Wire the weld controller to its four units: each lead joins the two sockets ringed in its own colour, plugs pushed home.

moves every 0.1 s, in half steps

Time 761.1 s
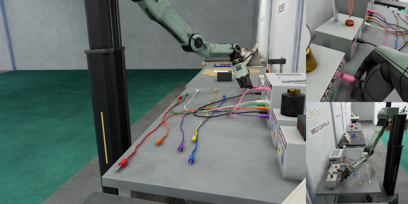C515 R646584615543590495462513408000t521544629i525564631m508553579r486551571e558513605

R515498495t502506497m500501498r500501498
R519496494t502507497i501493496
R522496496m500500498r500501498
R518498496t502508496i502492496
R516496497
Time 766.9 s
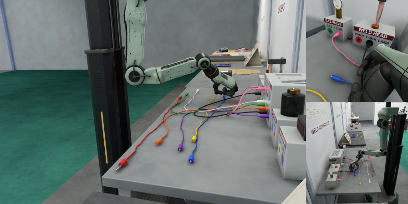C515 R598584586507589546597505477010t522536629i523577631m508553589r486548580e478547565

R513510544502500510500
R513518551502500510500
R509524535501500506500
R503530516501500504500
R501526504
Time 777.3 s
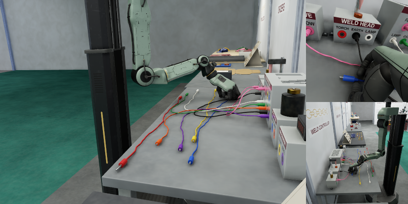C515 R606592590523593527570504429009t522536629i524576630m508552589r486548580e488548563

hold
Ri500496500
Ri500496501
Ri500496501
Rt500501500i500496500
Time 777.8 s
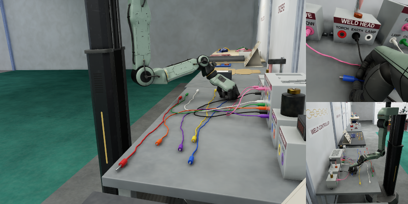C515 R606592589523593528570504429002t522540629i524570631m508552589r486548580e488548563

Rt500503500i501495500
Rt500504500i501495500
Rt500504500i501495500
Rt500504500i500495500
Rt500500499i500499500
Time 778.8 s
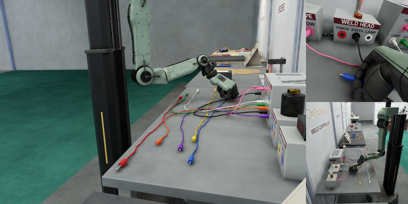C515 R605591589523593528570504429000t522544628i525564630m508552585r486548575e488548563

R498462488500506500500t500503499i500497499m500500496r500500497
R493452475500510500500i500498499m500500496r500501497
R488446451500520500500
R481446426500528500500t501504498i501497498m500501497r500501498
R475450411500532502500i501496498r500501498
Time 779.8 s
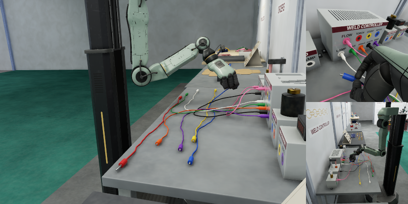C515 R595569549532593516527507404000t522544629i525564630m508553580r486550571e486548564

R474480397502534502500i501495498m500500499r500500499
R474482397502534502500t501506497i501495497m500500498r500501498
R476484395500534502500
R480488394500536502500t501507497i501494497m500501498r500501498
R484494393502536502500
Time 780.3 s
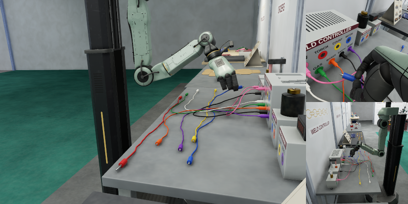C515 R589564521535593509495511401000t522544629i526563630m508554577r486551569e491548565

R490498394502536502500
R500502394502538502500
R513506397502536502500
R528512410500530502500
R536514429500524502500
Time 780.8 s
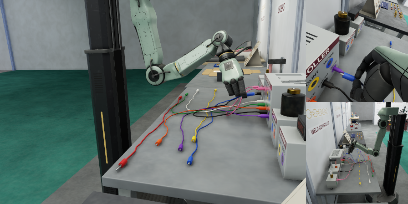C515 R592566494536593501465514407000t523544629i526563631m508554577r486551568e507547558

R537512453500516502500
R532508475
R518504490
Rt500506497i500495497m500500499r500500499
Rt500504498i500497498
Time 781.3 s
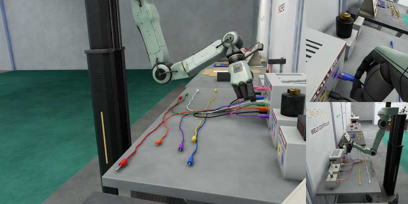C515 R597568489535594500461514409000t522544629i525563631m508554576r486551568e515545553

Rt500503499i500497499m500499501r500499501
R500502500m500499503r500499503
R504508499500504500500
R509512496500506500500t501504498
R513506495m500500501
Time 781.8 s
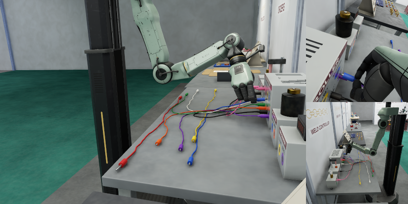C515 R599570488535594499458514410000t522544629i525564631m508553579r486550570e515545553

R515500495
R511494496
R507492496
R508492498t501505498i501496498
R508492498i501495497m500500499r500500499
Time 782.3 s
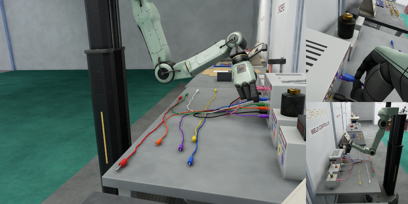C515 R601568488535594499458514410000t522544629i525564631m508553579r486550570e518544552

R512494498t501506497i501494497m500500498r500501498
R514494497t501507497m500501497
R516494497t502508496i502493496r500501498
R517494494
R521496494
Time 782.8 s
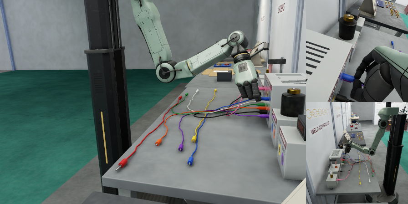C515 R602567487535594499458514410000t522545629i526564632m508554576r486552568e519544551

R520498496
R520496498
hold
R514496499
R510498498
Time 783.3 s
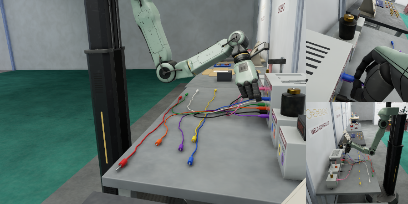C515 R602567487535594499458514410000t522545629i526565631m508554576r486552568e520543551

R508498498
hold
hold
R504500499t501506497i500493496r500500501
R500500500t501500498i500500498m500499505r500498505
Rt501493500i499509499m500498510r501497508
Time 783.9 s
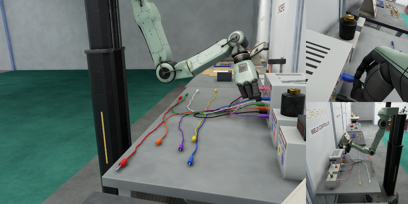C515 R602567487535594498458514410000t522545629i526565631m508554577r486551569e519544552

R498500502t501491501i499512499m500500509r500499507
Rt500492500i497512500m500500508r500499507
R498500500t500496500i498506500m500500505r500499505
Ri499501500
hold
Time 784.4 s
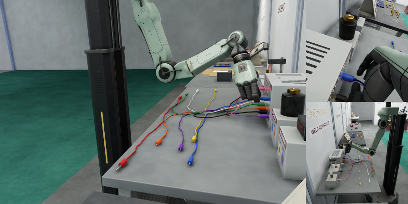C515 R602568488535594499458514410010t523536629i524577630m508552589r487548579e519544552

hold
R500500498
hold
hold
hold
R490490502
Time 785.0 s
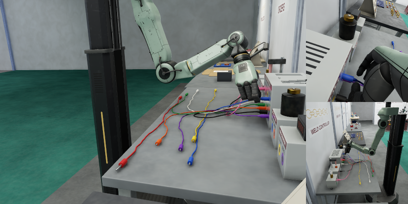C515 R602568487535594499458514410009t523536629i524577630m508552590r487548580e519544552

R478480501500504500500
R459480488498512500500
R443486473498522500500
R435502460498530500500
R435516450496534501500
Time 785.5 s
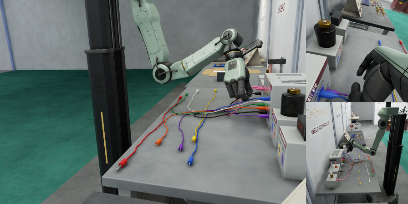C515 R588565480534593491443513419009t523536629i524577630m508552590r487548580e515545552

R432522447496536503500
R429522445496536503500
R427522446496536503500
R425520444496536503500
R425520444496536503500
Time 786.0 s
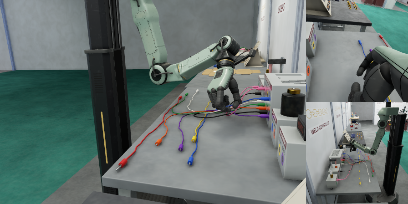C515 R567571465527594478419510443009t523536629i524577630m508552590r487548580e512545549

R425520442496536503500
R425522442497536505500
R427522442497536505500
R429522441497536505500
R431522443497536505500
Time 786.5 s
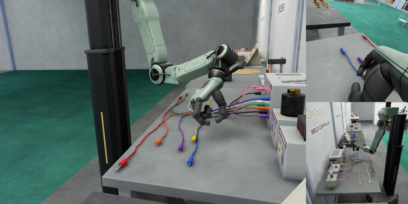C515 R546577448515594468404506474009t523536629i524577630m508552590r487548580e511544543

R431522445497536505500
R432518447496536503500
R432516449496534503500
R439518453499532504500
R457520462499522504500
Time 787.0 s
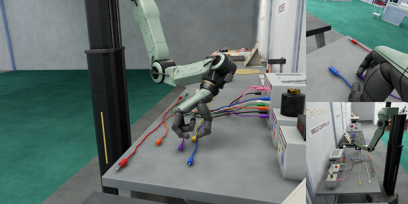C515 R528582434501593464400503505009t523536629i524577630m508552590r487548580e513540531

R476518472498512502500
R489510486
R499502496500502500500
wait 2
R500500500
hold
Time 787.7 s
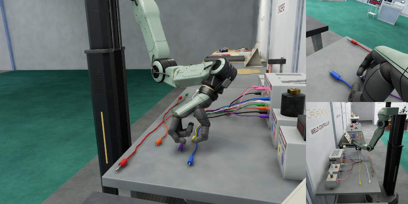C515 R526585431499593463400503509009t523536629i524577630m508552590r487548580e514539527

R499500494
R498502480
R499508464
R498514451500498498500
R497520456
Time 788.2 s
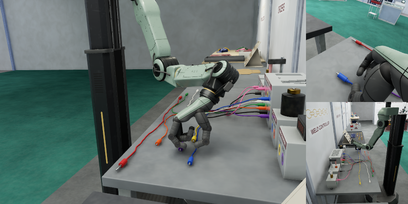C515 R525586424500593464400503508009t523536629i524577630m508552590r487548580e515536522

R497524474
R498526492
R500522500
R500516502
hold
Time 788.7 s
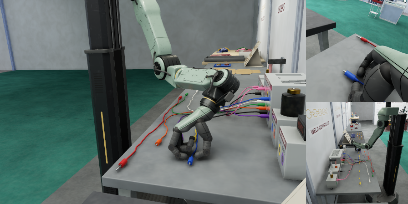C515 R525592420500593463400503508009t523536629i524577630m508552590r487548580e516534519

hold
hold
Rr500501500
Rt500504500i500497501
Rt499505500i500496501
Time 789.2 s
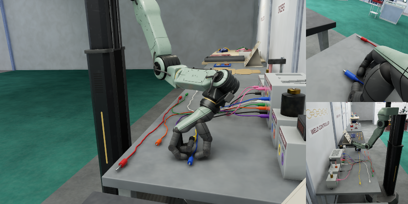C515 R525592420500593463400503508009t523537629i524576630m508552590r487549579e516534519

Ri500496501
Rt500502500i501495500
Ri500495500
Rt500502500i500495500
Rt500503500i500495500
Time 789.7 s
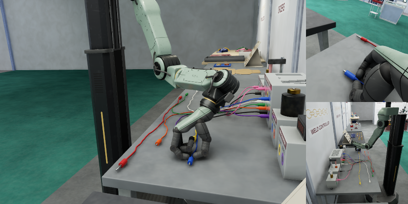C515 R525592421500593463400503508000t522541629i524569631m508552590r487549579e516534519

Rt500504500i501495500
Rt500504500i501495500
Rt500499500i500499500
Rt500503498i500497498m500500499r500500499
Rt501505498i501495497m500499496r500500496
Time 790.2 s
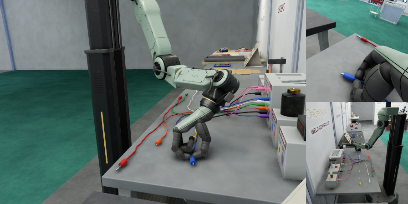C515 R525592421500593463400504508000t522543629i525565631m508552589r487549579e516534519

Rt501507497i501494497
Rm500500496r500500496
R500496500m500500496r500500497
R500486500t501504498i501496498m500500496r500500497
R505472503500496500500t500503499i500497499m500500496r500501497
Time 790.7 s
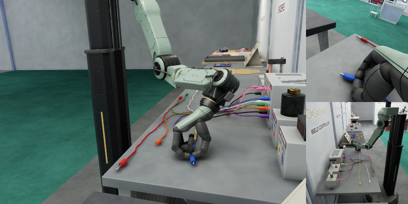C515 R525591421500593463400504508000t522544628i525564631m508552583r487549574e516534519

R512462508500492500500m500500496r500501497
R523462514500484500500m500501498
R537470521502474498500
R545482529502468498500
R550488533500466498500t501504498i501496498
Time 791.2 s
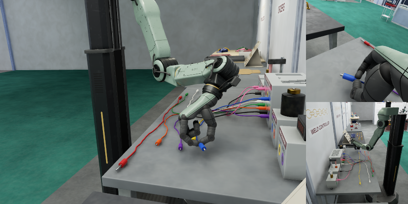C515 R533583425508593465401505489000t522544629i525564631m508553580r487550571e514538526

R552492534502464498500
R554488536502464498500t501503499i501497498r500500501
R555486538502464498500t500503499
R557486537502464498500
R557488537504464497500
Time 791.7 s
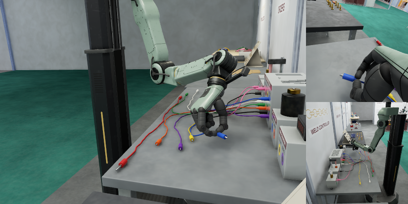C515 R549580436521594471410507456000t522544629i525564631m508553580r487550571e512542537

R561492536504464497500
R561498536503464495500i500496498
R561502538503464495500i500497499
R557506537504464497500t501504498
R552508536504464497500t501503499
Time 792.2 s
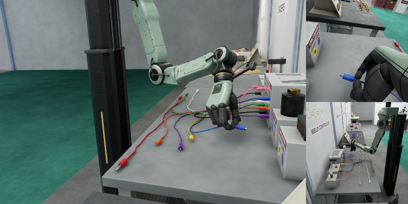C515 R566579446531594483431510429000t522544629i525564631m508553580r487550572e511544543

R550510536504464497500t501504498i501496498
R546510535504466497500t501505498m500500499r500501499
R547510529504468497500i501495497m500501498r500501498
R549512520502472498500t501506497m500501497r500501497
R547512509502480500500t501505498
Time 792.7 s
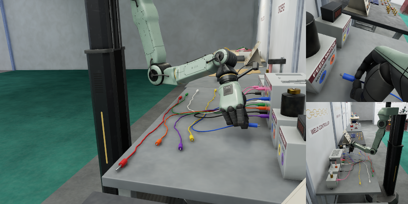C515 R579582455535594496456513411000t522544629i525564631m508554578r487551570e510545546

R539512500502488500500t501506497m500500498r500501498
R526506497i501494497
R510502498t501505498i501496498
R502500500t501504498
Rt501503499i501497499m500500502r500499502
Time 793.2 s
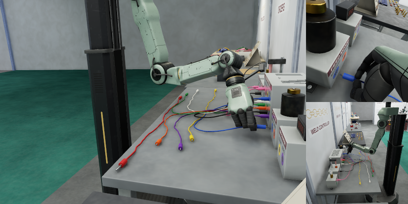C515 R585584455535594499461514409000t522544629i525564631m508554576r487552568e513544544

Rm500499503
R502500498i500497498r500499503
R509500494t500504498m500500502
R513500493
R515500493
